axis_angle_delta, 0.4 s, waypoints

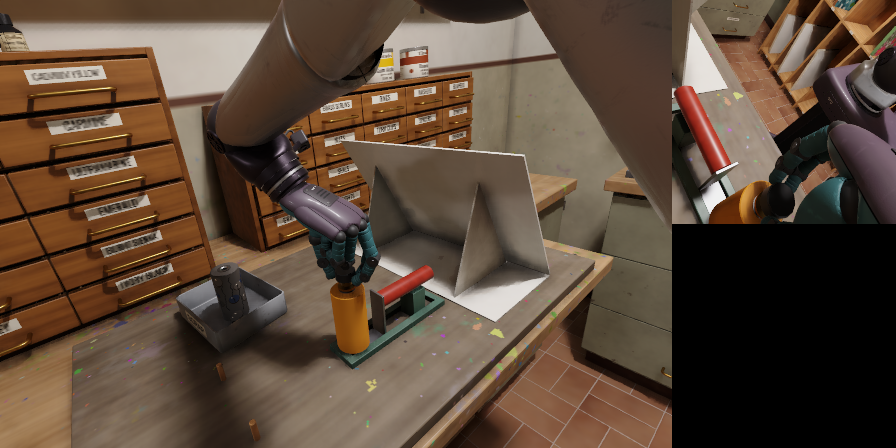R 494 58 1025, 0 -1 -100, -86 -51 0, 25, tips 15 24 124, 24 65 126, 6 65 125, -10 43 56, -22 42 51. Base. Camera 164 295 1266, 76 -53 -38, -61 -79 -11

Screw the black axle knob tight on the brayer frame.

position: 0.0 0.1 0.0; rotation: 0.14 0.08 -0.99 3.0; gripper: 4.0; thumb: 0.0 -0.4 0.0; index: 0.0 0.9 0.0; middle: 0.0 0.9 0.0; ring: 0.0 -0.2 0.6; little: 0.0 -0.2 0.4
base: 0.1 0.0 0.0
